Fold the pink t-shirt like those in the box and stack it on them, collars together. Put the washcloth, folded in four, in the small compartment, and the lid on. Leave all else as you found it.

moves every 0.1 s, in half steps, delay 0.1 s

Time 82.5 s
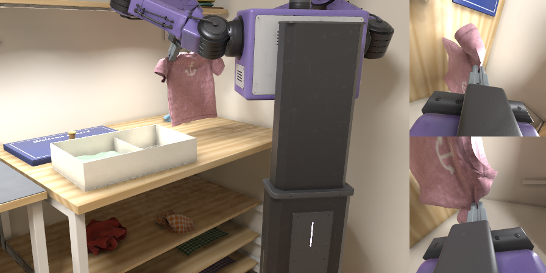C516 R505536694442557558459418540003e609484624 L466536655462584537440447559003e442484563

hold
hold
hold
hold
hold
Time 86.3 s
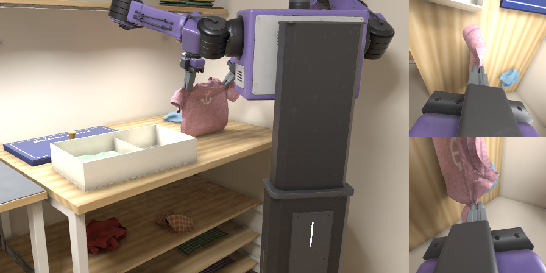C516 R524565676452574547440433544003e611475619 L485565636485597516439478576003e440492566

R540548460490496485500 L538546461491504492500
R538550461490496485500 L538548461492506494500
R536550462489496486500e509510508 L536550462495506494500
R536552462489496486500 L536550462493506495500
R536550462489496486500 L535550464492504494500
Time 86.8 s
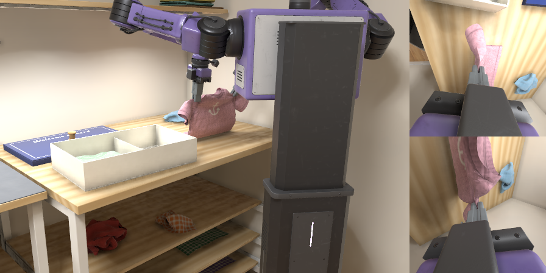C516 R532574668458581541433442547003e612474619 L492574629490599510440486579003e440495568

R536552462490494485500 L536550465492504494500
R536552465490496485500 L535550464494504492500
R535552464487496485500 L535550464495506494500
R533550465487496485500 L535550464495506494500
R535550464489496486500 L535550464493506495500
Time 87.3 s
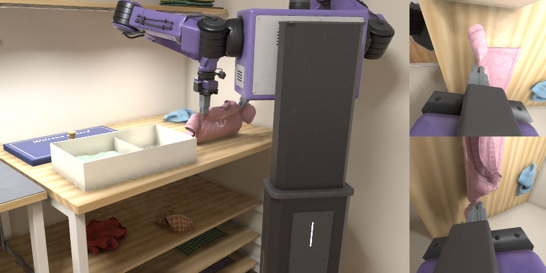C516 R539585661466588533426453548003e613477621 L500585621495600506442493581003e441498572

R536552465489496486500e506524513 L536550465493504495500
R536550465489496486500 L538550464495504494500
R535550464489496486500 L536550462495504494500
R535548464489494486500 L536548462496506495500
R535550464489494486500 L535548464497506497500e517530530
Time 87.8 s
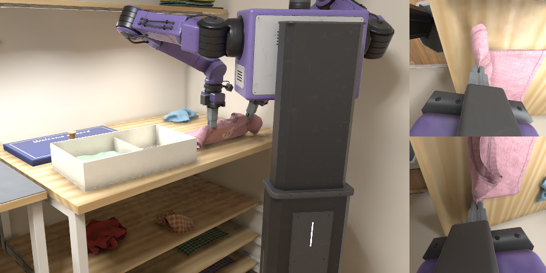C516 R548597653475594524420466550003e614482624 L509597613499600501446499584003e443502578

R535548464489494486500 L535548464499506498500e517534530
R535550464489496486500 L535548464e522532534
R535548464489496486500 L535546464500504500500e523528535
R533544468490496488500 L532542466500504500500e524530532
R528536472491496489500 L528536472500506500500e523530525
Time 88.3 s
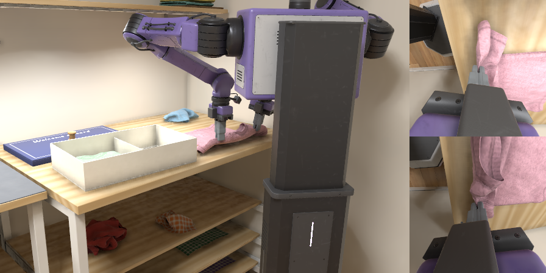C516 R554606646483597516416478549003e613487626 L516606606500600500448500586003e447508585

R522528477494496492500 L522528477e515524519
R517520483495498494500 L517520483e513516515
R510512490 L510512490e506510508
Le505500506
R502502499
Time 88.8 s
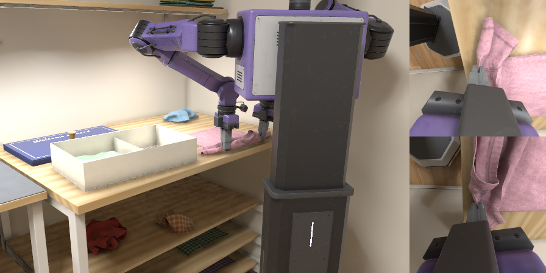C516 R560613640490599510413486548003e614491627 L521613601500600500451500587003e451513590

hold
hold
hold
hold
R503500497500498500510 L502502496500502500510
R506502495500498500514 L502506493500502500514
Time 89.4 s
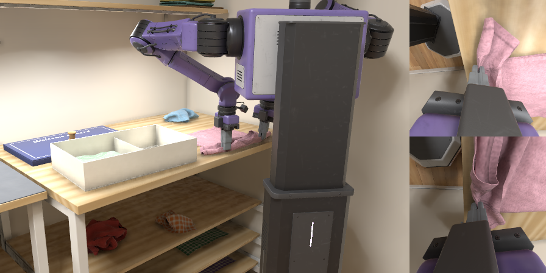C516 R560614640490599510413487548003e613491627 L521613600500600500451500587003e451513590

R512504490 L508506488
R516502485500500500513 L511502486500500500513
R519494482 L516494482
R518486480500500500503 L518486480500500500503
R516476485 L517476483
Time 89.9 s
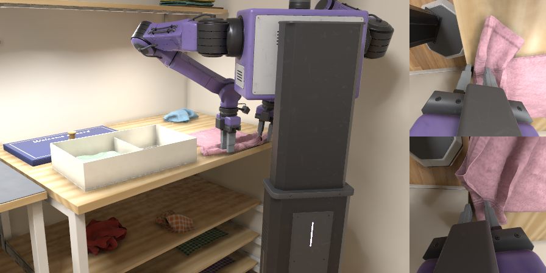C516 R562614638490599510413486547030e613489627 L523614599500600500451500587030e452514591

R513470487 L513470487
R508464494 L509464492
R505464493500500500504 L505464496500500500504
R503462495e522476492 L503462497
R502462496 L502464499
